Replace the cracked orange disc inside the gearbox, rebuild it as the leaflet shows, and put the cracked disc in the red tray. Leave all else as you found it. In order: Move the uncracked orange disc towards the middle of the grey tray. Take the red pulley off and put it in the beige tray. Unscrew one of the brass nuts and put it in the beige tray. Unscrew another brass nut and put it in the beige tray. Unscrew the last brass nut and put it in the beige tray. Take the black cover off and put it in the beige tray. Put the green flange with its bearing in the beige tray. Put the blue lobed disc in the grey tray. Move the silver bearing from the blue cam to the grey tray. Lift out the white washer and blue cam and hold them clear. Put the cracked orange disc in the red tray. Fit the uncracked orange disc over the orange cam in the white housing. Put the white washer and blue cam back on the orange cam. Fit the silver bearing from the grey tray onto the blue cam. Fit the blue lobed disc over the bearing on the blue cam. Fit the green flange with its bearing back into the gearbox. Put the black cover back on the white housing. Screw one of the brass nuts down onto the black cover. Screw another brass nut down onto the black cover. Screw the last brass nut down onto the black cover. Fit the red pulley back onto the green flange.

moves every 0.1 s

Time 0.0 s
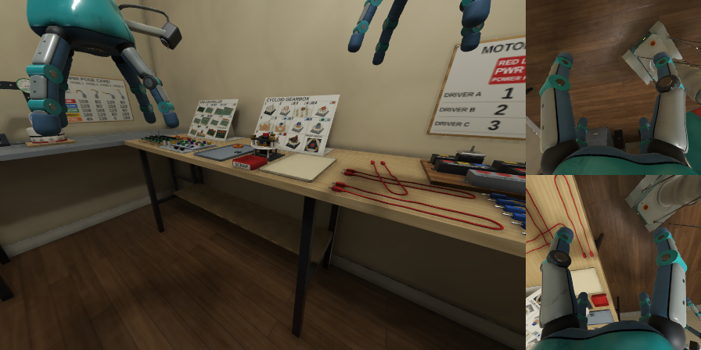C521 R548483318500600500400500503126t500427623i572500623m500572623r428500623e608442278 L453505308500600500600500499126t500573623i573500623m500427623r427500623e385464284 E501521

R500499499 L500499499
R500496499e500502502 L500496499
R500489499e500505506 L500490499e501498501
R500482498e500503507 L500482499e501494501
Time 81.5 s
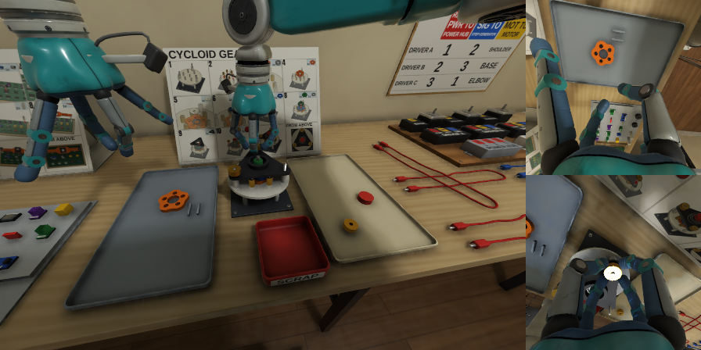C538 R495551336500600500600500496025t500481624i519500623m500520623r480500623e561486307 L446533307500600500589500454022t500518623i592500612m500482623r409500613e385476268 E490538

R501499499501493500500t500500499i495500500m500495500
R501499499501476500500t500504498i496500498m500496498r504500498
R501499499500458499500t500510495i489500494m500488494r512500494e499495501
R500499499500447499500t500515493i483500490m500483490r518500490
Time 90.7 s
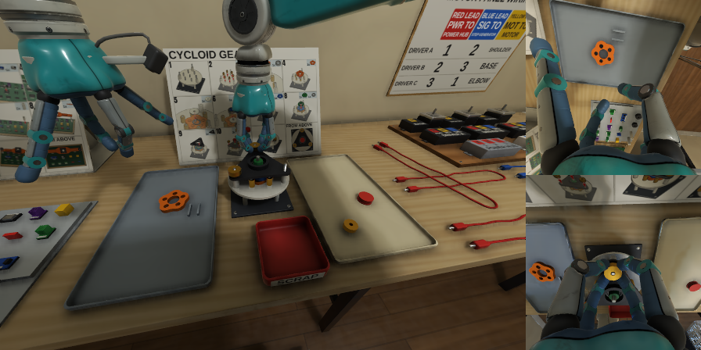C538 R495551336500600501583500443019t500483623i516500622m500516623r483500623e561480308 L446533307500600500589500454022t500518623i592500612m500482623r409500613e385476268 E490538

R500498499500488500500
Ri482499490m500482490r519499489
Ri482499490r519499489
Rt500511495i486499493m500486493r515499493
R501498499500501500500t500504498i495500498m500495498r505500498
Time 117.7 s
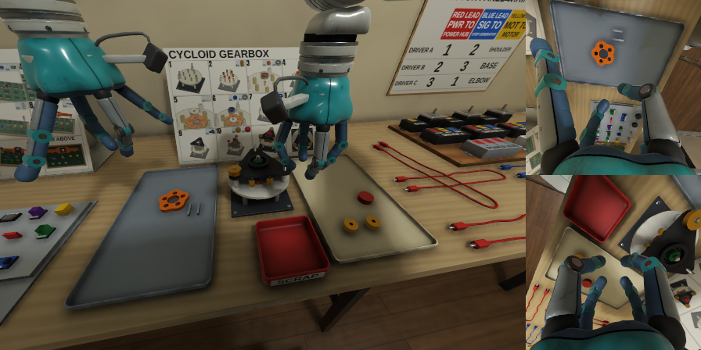C538 R515543308500600500507500600034t500476623i523500623m500523623r477500623e590483306 L446533307500600500589500454022t500518623i592500612m500482623r409500613e385476268 E490538

R455499509500548501500
R456500509501548501500e456507504
R458500509501546501500e458504502
R461499509501543500500
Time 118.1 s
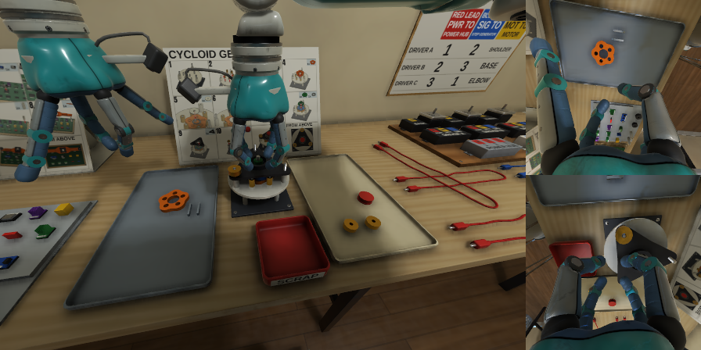C538 R495543312500600500570500571034t500476623i523500623m500523623r477500623e571486308 L446533307500600500589500454022t500518623i592500612m500482623r409500613e385476268 E490538

R467499507501537500500
R475499505501528501500
R486499502500515501500
R496499500500505501500
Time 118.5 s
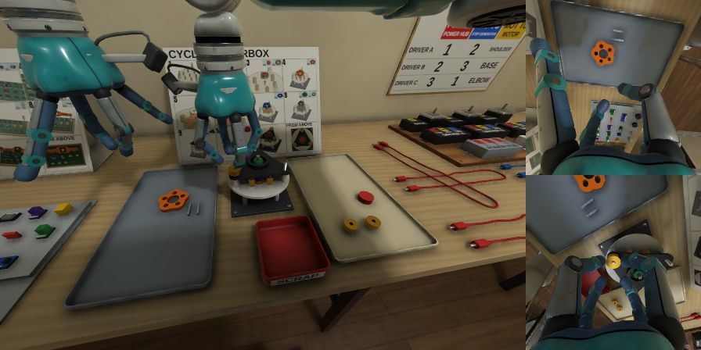C538 R486543314500600500590500544034t500476623i523500623m500523623r477500623e559487307 L446533307500600500589500454022t500518623i592500612m500482623r409500613e385476268 E490538

hold
hold
hold
R500498499
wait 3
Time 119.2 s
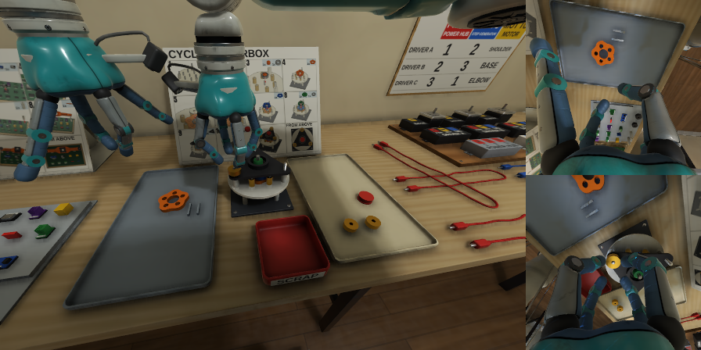C538 R486543314500600500590500543034t500476623i523500623m500523623r477500623e559487307 L446533307500600500589500454022t500518623i592500612m500482623r409500613e385476268 E490538

R500504500500508500500t500503499i496500499m500496499r504500499
R500509500500515500500t500507497i490500496m500490496r510500496
R501511499500514500500t500503499i496500499m500496499r505500499
R501511499500509500500t500499501i502500501m500502501r498500501
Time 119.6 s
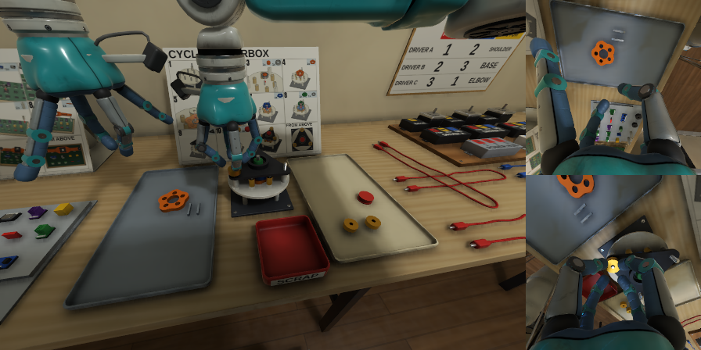C538 R486546314500600500595500530024t500481621i518500621m500518621r482500621e559490306 L446533307500600500589500454022t500518623i592500612m500482623r409500613e385476268 E490538

R500509499500504500500
R500507499
R500503499
hold
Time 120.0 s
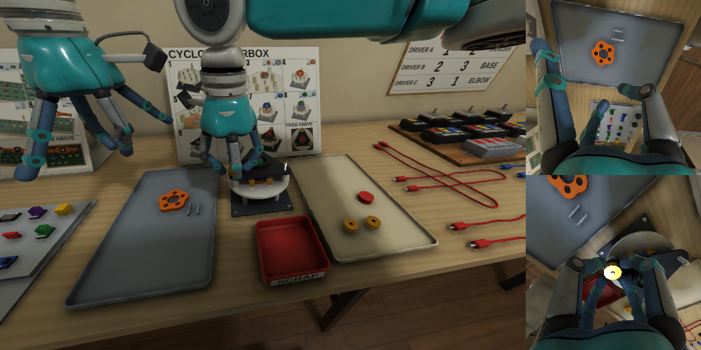C538 R487550314500600500597500525029t500479623i521500623m500521623r479500623e559492305 L446533307500600500589500454022t500518623i592500612m500482623r409500613e385476268 E490538

hold
R500499499500499500500t500505500i495500500m500496500r505500500
R500499499500497500500
R500498499501497500500t500505500i495500500m500495500r505500500
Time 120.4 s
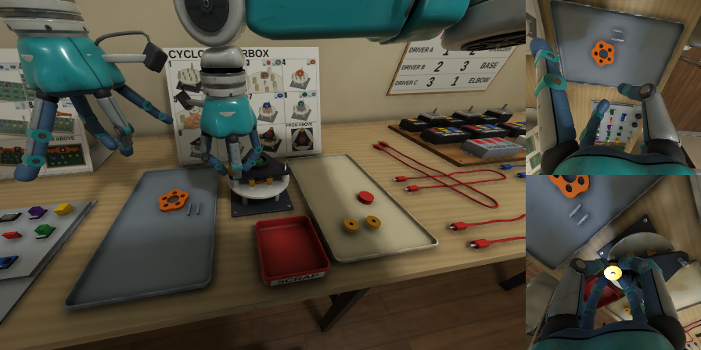C538 R486551314500600500596500527023t500482623i518500623m500519623r482500623e559492305 L446533307500600500589500454022t500518623i592500612m500482623r409500613e385476268 E490538

R500498499501494500500t500499500i495500500m500495500
R501499499500476500500t500501500i499500500m500499500r502500500
R501499499500458500500t500507497i492500496m500493496r509500496e501492502
R500499499500447499500t500512495i485500492m500487493r516500492
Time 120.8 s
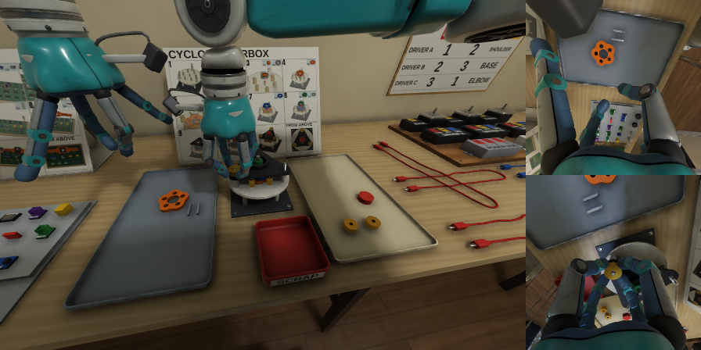C538 R486551314500600501575500566021t500482623i517500623m500517623r483500623e559490306 L446533307500600500589500454022t500518623i592500612m500482623r409500613e385476268 E490538

R500498499500443499500
R501498499500441500500r514500493
R501498500500441500500e501491502
R501498499500442499500t500511495i485500492m500487494r514500493
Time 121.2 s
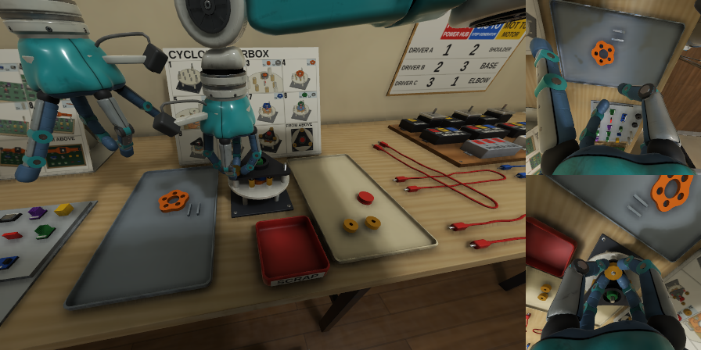C538 R486551314500600500507500600020t500483623i517500623m500516622r484500623e559487307 L446533307500600500589500454022t500518623i592500612m500482623r409500613e385476268 E490538

R501498499501442499500t500510495i486500493m500488494r513500493
R501498499500441500500t500511494i484500491m500486493r515500492
R501498499500441500500t500512494i482500490m500484492r517500491e498491502
R501498499500442499500t500513493i480500489m500482490r519500490
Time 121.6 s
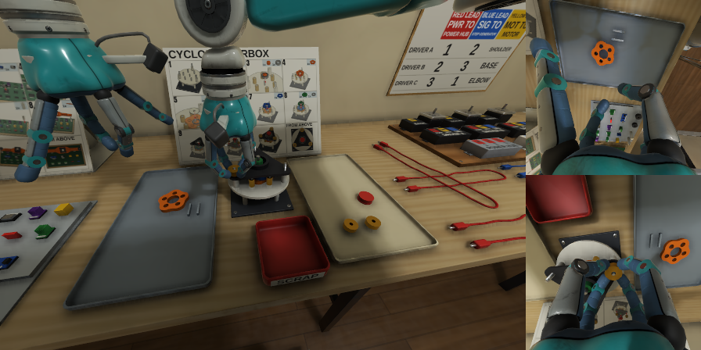C538 R486551314500600500420499560019t500484623i516500623m500516623r484500623e558484307 L446533307500600500589500454022t500518623i592500612m500482623r409500613e385476268 E490538

R501498499501441499500
R501498499500441500500
R501498499500441500500
R501498499500441499500e498492501
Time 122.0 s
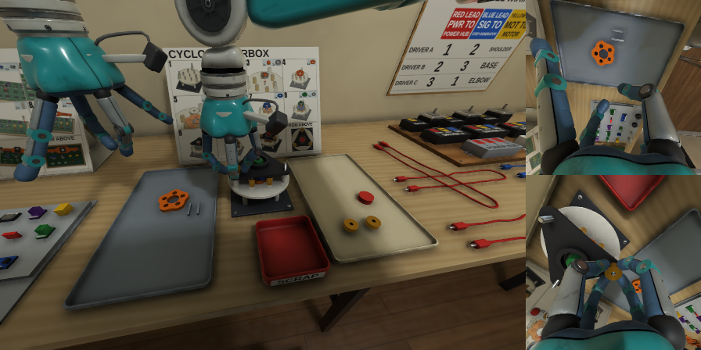C538 R486551314500600500401500487019t500484623i516500623m500516622r484500623e558482307 L446533307500600500589500454022t500518623i592500612m500482623r409500613e385476268 E490538

R501498499501441499500
R501498500501442500500
R501498500500441500500
R501498499500441499500
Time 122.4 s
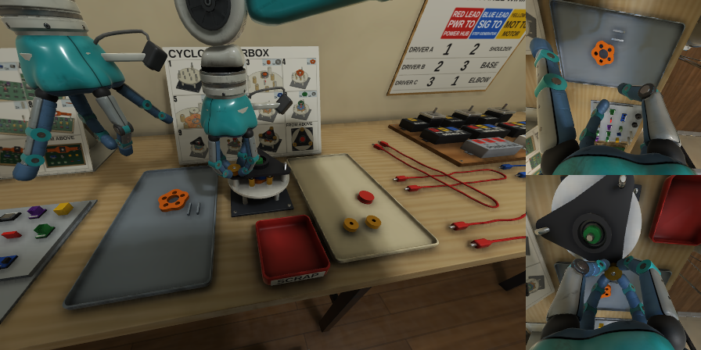C538 R486550314500600500457500410019t500484623i516500623m500516622r484500623e558480308 L446533307500600500589500454022t500518623i592500612m500482623r409500613e385476268 E490538

R501498499500442499500e499494500
R501498499500441500500
R501498500500441500500
R501498499501441500500
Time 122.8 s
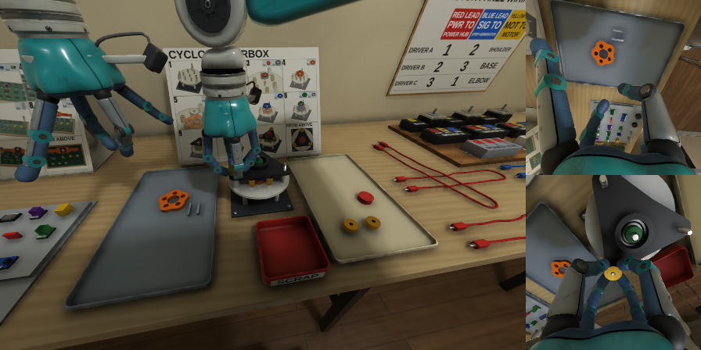C538 R486551314500600500543500410019t500484623i516500623m500516622r483500623e557479308 L446533307500600500589500454022t500518623i592500612m500482623r409500613e385476268 E490538

R501498499501441500500e499494501
R501498500500441500500
R501498499500445499500
R501498499500466500500
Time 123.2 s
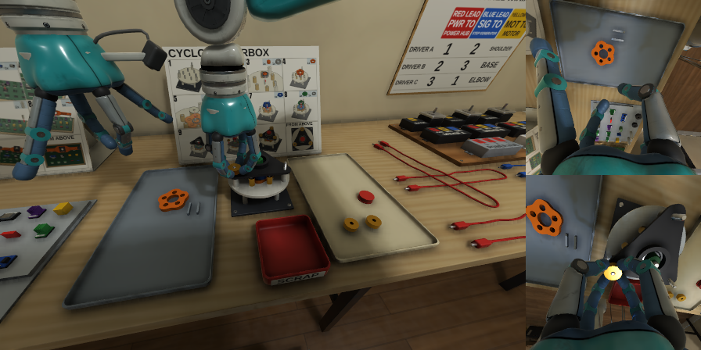C538 R486550314500600500595500470019t500483623i516500623m500516622r484500623e557477308 L446533307500600500589500454022t500518623i592500612m500482623r409500613e385476268 E490538

R501498499500488500500
hold
hold
R501498499501502500500t500507497i490500495m500491496r510500495
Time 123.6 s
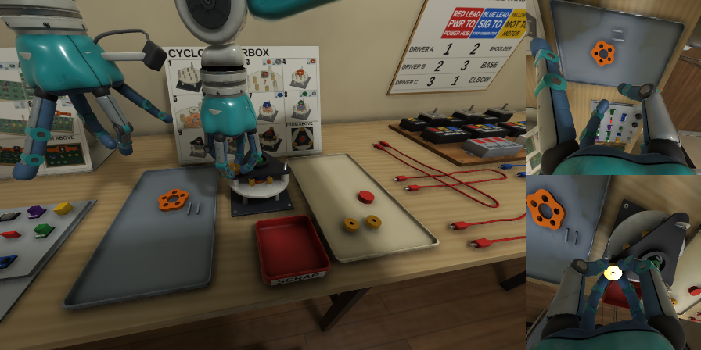C538 R486550314500600500597500474019t500483623i516500623m500516622r484500623e557477308 L446533307500600500589500454022t500518623i592500612m500482623r409500613e385476268 E490538

R501498499501507500500t500499500i499500500m500499500r501500500
R501498499500526500500t500499500i501500500m500501500r499500500
R500498500500545500500t500498500i502500500m500503500r497500500
R500499500500555500500t500498499i502500499e500502499
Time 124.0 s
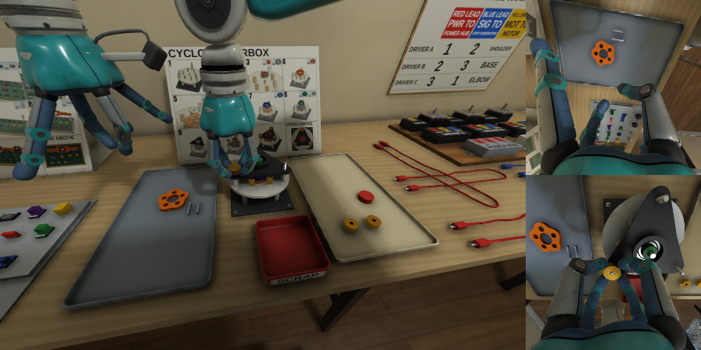C538 R487550314500600501574500433024t500481623i518500623m500518623r480500624e557478308 L446533307500600500589500454022t500518623i592500612m500482623r409500613e385476268 E490538

R500499499500558501500m500502500
R500498499500558501500t500499500i502500500
R500499499500558500500e500501500
R500499499500558500500
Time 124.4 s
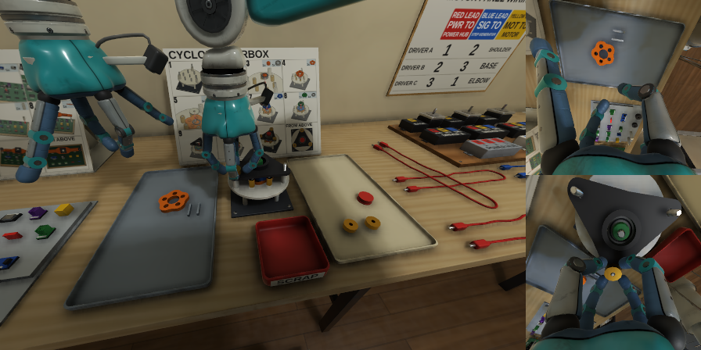C538 R487551314500600501495501400027t500479623i520500623m500520623r480500623e557479308 L446533307500600500589500454022t500518623i592500612m500482623r409500613e385476268 E490538

R500498499500559500500
R500498499500559500500
R500499499500559501500
R500499499500558501500e501502500
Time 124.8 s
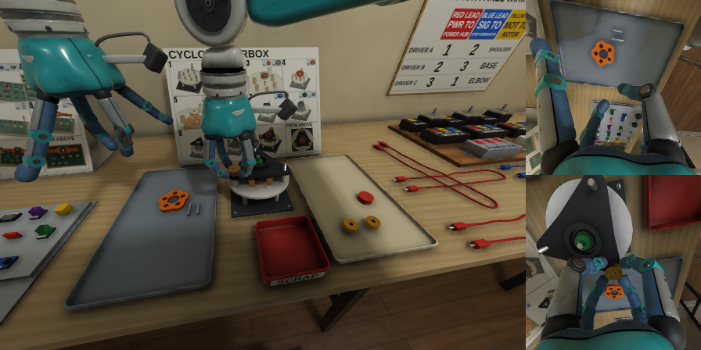C538 R487551314500600501419500441027t500479623i520500623m500520623r480500623e558481308 L446533307500600500589500454022t500518623i592500612m500482623r409500613e385476268 E490538

R500499499500558500500i501500500r499500500
R500498499500558500500
R500499499500559501500
R500498499500559501500
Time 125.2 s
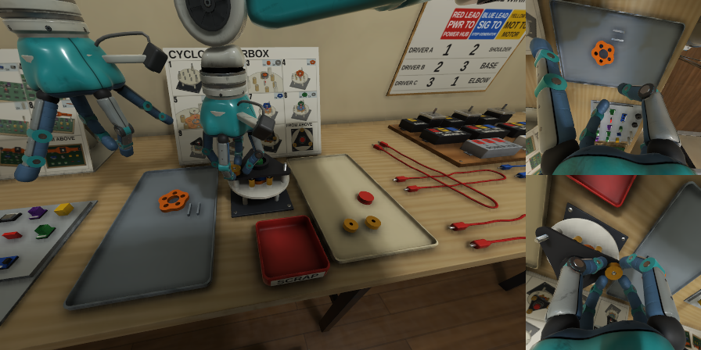C538 R486550314500600501403499525027t500479623i521500623m500520623r479500623e558483307 L446533307500600500589500454022t500518623i592500612m500482623r409500613e385476268 E490538

R500499499500559500500e500504499
R500499499500558500500m500501500
R500498499500558501500
R500498499500558501500e501503500
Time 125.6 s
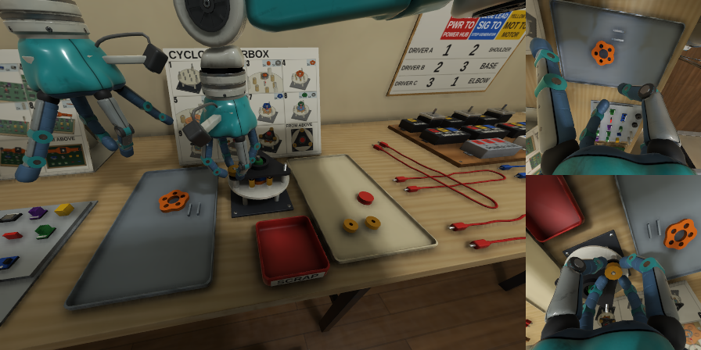C538 R486550314500600501458499591028t500479623i521500623m500520623r479500623e558485307 L446533307500600500589500454022t500518623i592500612m500482623r409500613e385476268 E490538

R501499500500559500500
R500498500500559500500
R500499499500559501500
R501499499500558501500
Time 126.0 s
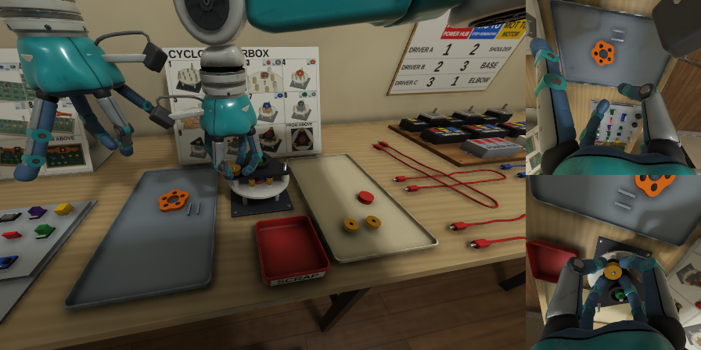C538 R487550314500600500543500590028t500479623i521500623m500521623r479500623e559487307 L446533307500600500589500454022t500518623i592500612m500482623r409500613e385476268 E490538

R500499499500559501500
R500498499500559500500e500506498
R500498499500555500500
R500499499500534500500
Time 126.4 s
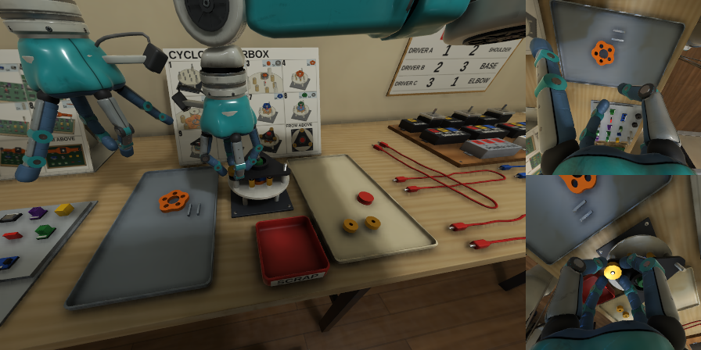C538 R487551314500600500595500530028t500479623i521500623m500521623r479500623e559491306 L446533307500600500589500454022t500518623i592500612m500482623r409500613e385476268 E490538

R500499499500512500500
hold
hold
R500499499501498500500t500504500i497500500m500497500r505500500
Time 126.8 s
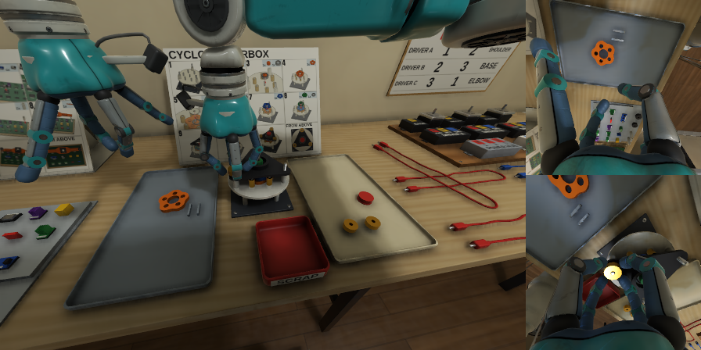C538 R487550314500600500597500526028t500479623i521500623m500521623r479500623e559491306 L446533307500600500589500454022t500518623i592500612m500482623r409500613e385476268 E490538

R500499499501493500500t500505500i496500500m500496500r506500500
R500498499500475500500t500505500
R501498499500455500500t500500499i496500500m500496500r501500499
R501499500500445500500t500503499i497500499m500497499r505500498e500490503
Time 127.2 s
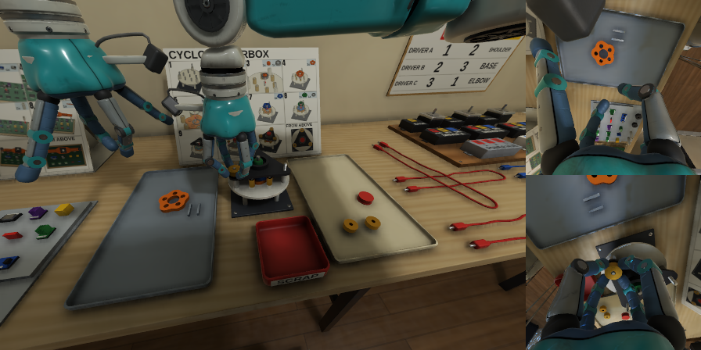C538 R486550314500600501574500567023t500482623i518500623m500518623r482500624e559490306 L446533307500600500589500454022t500518623i592500612m500482623r409500613e385476268 E490538

R501499500500443499500t500509496i490500495m500490495r513500494
R501498499500442499500t500512495i486500493m500487493r516500492
R501498499500441500500t500512494m500487493r516500492
R501498500500441500500t500510495m500488494r514500493e500493501
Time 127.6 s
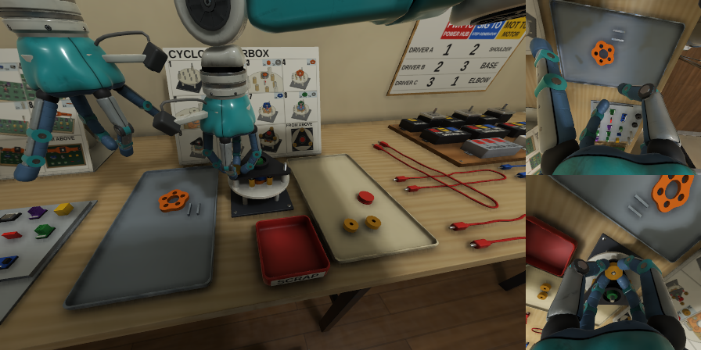C538 R487550314500600500495500600020t500484623i517500623m500517622r484500623e559487307 L446533307500600500589500454022t500518623i592500612m500482623r409500613e385476268 E490538

R500498500500442499500
R500498499501442499500t500511494i485500492m500486493r515500492
R501498499500441500500t500510495i487500493m500488494r514500493e499492502
R501498499500441500500
